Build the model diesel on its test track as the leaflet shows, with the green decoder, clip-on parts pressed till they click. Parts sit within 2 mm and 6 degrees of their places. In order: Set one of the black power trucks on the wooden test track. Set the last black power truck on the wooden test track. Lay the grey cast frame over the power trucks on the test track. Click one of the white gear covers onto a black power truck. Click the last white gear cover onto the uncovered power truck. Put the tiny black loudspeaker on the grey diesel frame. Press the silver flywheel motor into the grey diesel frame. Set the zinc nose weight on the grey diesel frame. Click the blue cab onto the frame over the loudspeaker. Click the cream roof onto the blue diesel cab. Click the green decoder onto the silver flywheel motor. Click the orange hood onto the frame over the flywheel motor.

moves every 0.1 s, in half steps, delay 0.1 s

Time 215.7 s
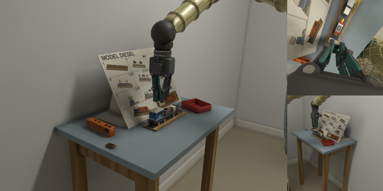C518 R517572473500600499584500446016e604460540

R520538537503510500500
R508536519
R502528507
R502520501500500500500
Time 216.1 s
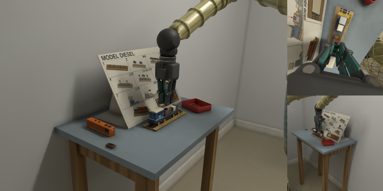C518 R521580481500600500580500440016e607464542

R501512498
R501506498
hold
R498500499
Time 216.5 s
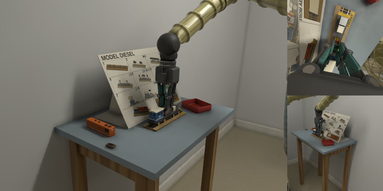C518 R521582481500600500580500440016e606465542

hold
hold
R501504498
R501508498
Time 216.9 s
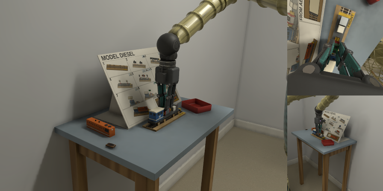C518 R521582481500600500580500440016e606465542

R498510499
R498508499
R500506500
hold
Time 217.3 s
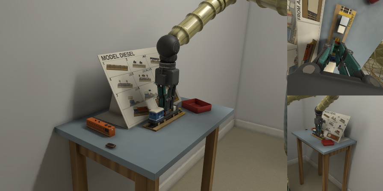C518 R521584481500600500580500440016e605465542

hold
R500510500
R500516500
R500522500e492514501
R500528500e489518502
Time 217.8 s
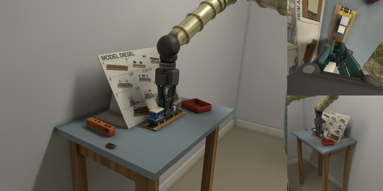C518 R521584481500600500580500440016e605465542

R500528500500502500500e492514501
R500526500
R500516500
R500506500
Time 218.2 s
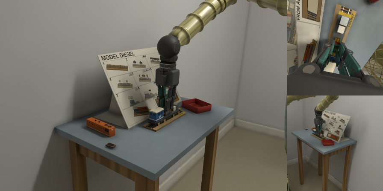C518 R521584481499600501580501440016e605466542

R500504500
hold
hold
R498502499500500500510
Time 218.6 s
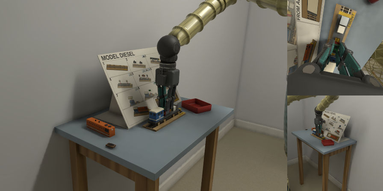C518 R521584481500600500580501440016e605465542

R498498499500500500509
R500484500
R498468496
R486458485500502500500e495484494
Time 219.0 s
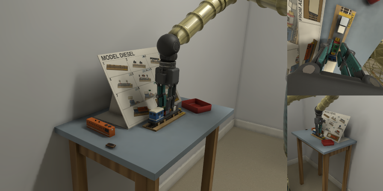C518 R521582481500600500580500440025e606465542

R469458472500508500500e472480487
R446472455501524498500e433474476
R431488442500540500500e407474464
R431498439500550500500e406482462
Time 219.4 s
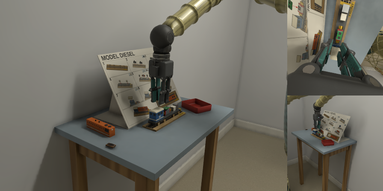C518 R512574474500600501571500430025e599460539

R437498444500558500517e416486462
R443500450500560500500e423490463
R443500450500560503500e428488459
R444500448500562503500e431486456
